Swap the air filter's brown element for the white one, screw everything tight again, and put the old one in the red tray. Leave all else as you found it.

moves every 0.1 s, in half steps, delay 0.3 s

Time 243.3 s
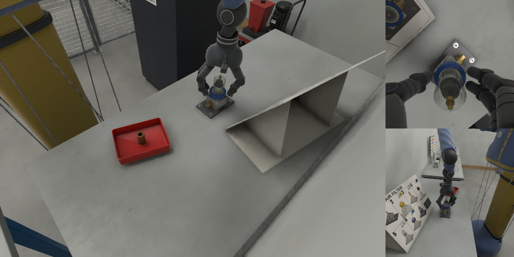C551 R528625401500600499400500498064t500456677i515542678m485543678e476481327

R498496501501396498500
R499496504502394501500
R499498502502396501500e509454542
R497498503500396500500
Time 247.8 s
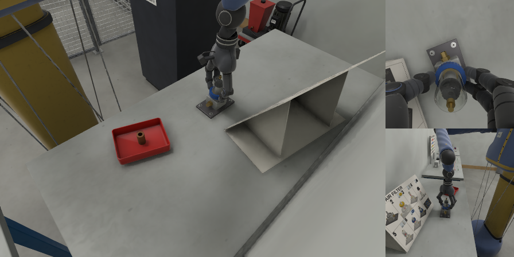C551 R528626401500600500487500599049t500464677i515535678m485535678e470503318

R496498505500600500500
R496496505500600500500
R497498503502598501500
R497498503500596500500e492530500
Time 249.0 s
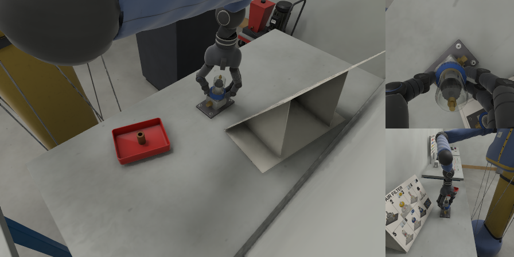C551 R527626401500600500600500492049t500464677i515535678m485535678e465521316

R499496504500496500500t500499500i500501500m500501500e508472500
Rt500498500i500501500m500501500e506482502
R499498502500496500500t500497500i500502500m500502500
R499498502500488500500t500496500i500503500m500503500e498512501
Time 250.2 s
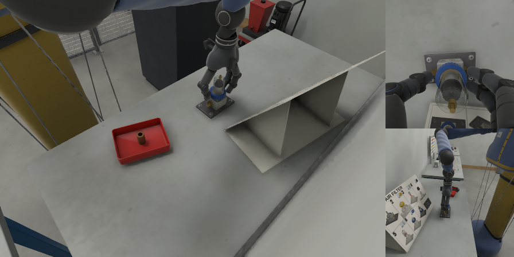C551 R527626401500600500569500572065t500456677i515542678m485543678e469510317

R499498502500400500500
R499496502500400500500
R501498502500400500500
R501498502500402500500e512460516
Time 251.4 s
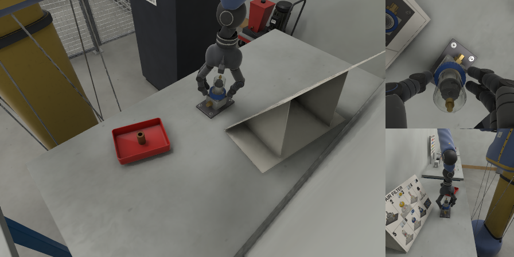C551 R528626401500600499400500506064t500456677i515542678m485543678e476483326

R498498501502396501500
R497500503500396500500e510454538
R499496502500396500500
R497496503500396500500
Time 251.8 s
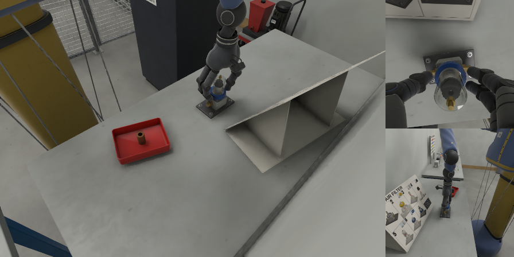C551 R528626402500600500425500434064t500456677i515542678m485543678e478472333

R497498503500394500500
R498496501500392500500
R498498499502392501500e505456554
R498498501502402501500
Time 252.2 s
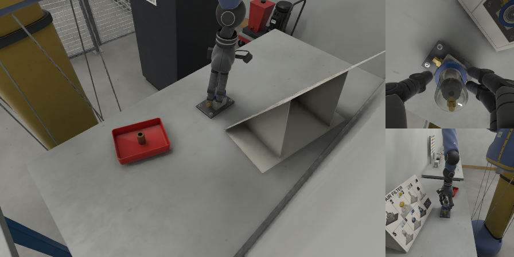C551 R527626402500600499496499400064t500456677i515542678m485543678e480461343

R499496502500440500500
hold
hold
hold
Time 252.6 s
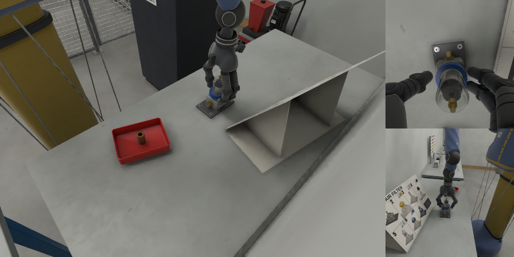C551 R527626402500600499558499419064t500456677i515542678m485543678e480452353

R498498501500500500500
Rt500505500i500495500m500495500
Re500514485
Rt500505500i500494500m500495500
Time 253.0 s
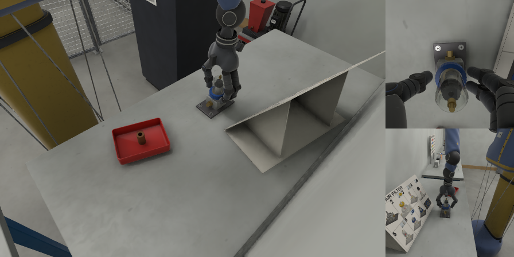C551 R527626401500600500559500419064t500456677i515542678m485543678e480452353

R498498499500502500500t500505500i500494500m500495500e500520479
R499498502t500505500i500500499m500500499e498524470
R499498502500502500500t500501500i500499500m500499500e499526475
R498498501500504500500t500508498i500492498m500493499e499520481
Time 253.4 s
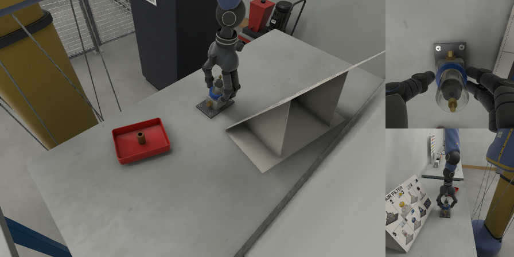C551 R527626401500600499559500419054t500461677i515538679m485538678e480454350

Rt500516496i500485497m500486498e499522481
R499498502500512500500t500522494i500481496m500482496e498526477
R499498504500550500500t500521494
R499498504500590500500t500522494i500481496m500482496
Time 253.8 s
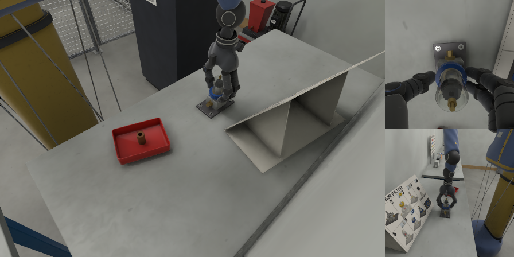C551 R527626402500600500557500418051t500463676i515537678m485537678e480458345

R499498502498606499500
R499498502498608499500t500522493
R499498502500606500500
R499498502500604500500
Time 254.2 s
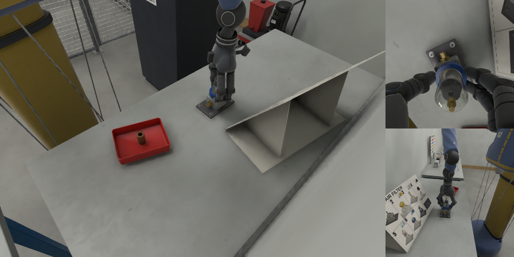C551 R528626402500600500504500400050t500464676i515536678m485536678e479467336

R498498501500604500500
R498498501498602499500e493550475
R498498501498602499500
R499498504500604500500
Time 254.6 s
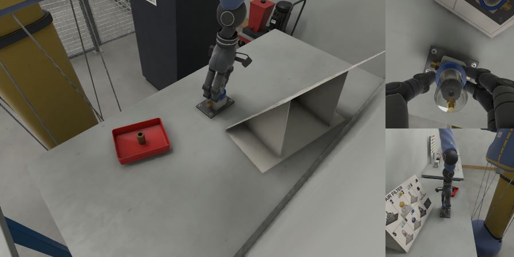C551 R528626401500600500432500427050t500463676i515536678m485536678e476479328

R498498501500604500500e488548478
R498498501500602500500
R497498503500596500500e496532493
R497496503500588500500
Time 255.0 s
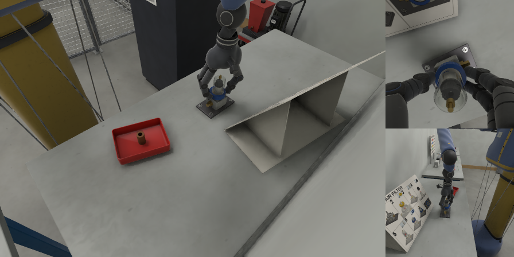C551 R528626401500600500400500496050t500463676i515535678m485535678e474489322

R497496503499584502500e495528494
R497496503499590502500
R497498503498596499500
R497496503500598500500
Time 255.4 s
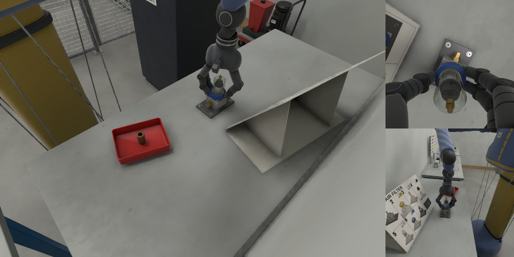C551 R528626401500600500421500561050t500463676i515535678m485535678e472495320

R497496503500598500500e490540493
R497498503500598500500
R499496504500600500500i500485496
R503498503500578500500e496526501
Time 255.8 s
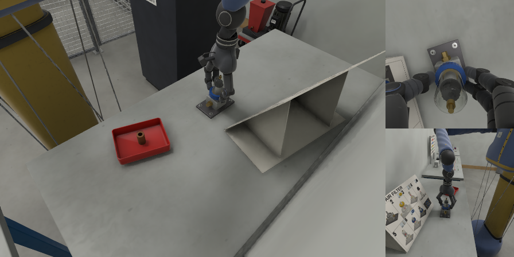C551 R527626401500600500481500598049t500463676i515534678m485536678e470504317

R508496502498538499500i500487496m500480495
R513496499498512499500t500521494i500488496m500481495
hold
hold
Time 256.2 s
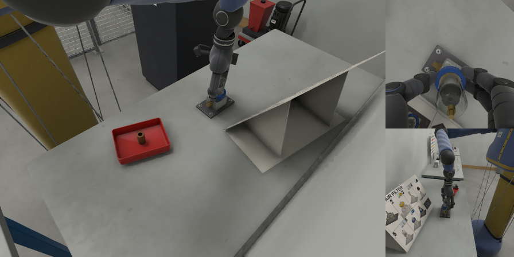C551 R525626401499600500532500595046t500465676i515530677m485537678e468510317

Rt500511497i500494498m500490498e502492501
Rt500499500i500499500m500500501e506478502
Rt500498500i500501500m500501500e507474504
Rt500497500i500501500m500502500e507472504
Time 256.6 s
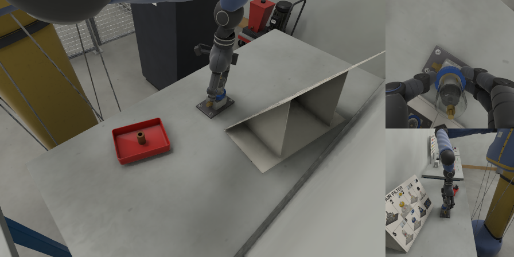C551 R525626401499600500532500595047t500465676i515530677m485538678e469509317

Rt500498500i500501500m500504500e505476504
R499492502t500493500i500509500m500508500e508470507
R498470501t500483500i500520499m500515499e508452502
R499444504t500483500i500525498m500514499e505446497
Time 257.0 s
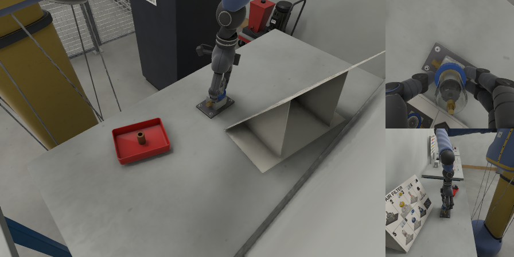C551 R527626401499600500534500594055t500461676i515535678m485540679e470504318

R499412502i500515500e502440492
R499394504t500496500i500505500m500504500e499438489
R499386504i500498501e499434489
R499390504
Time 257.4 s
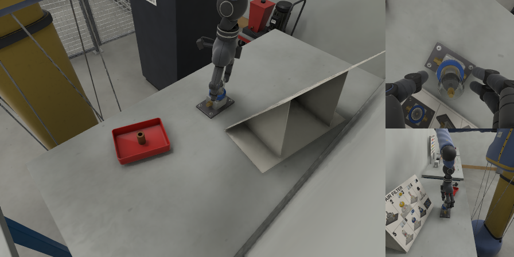C551 R527615401500600500534500594089t500444676i515557677m485554678e471492317

R499408504e498426499
R501436504e501420511
R501464504e500450506
hold
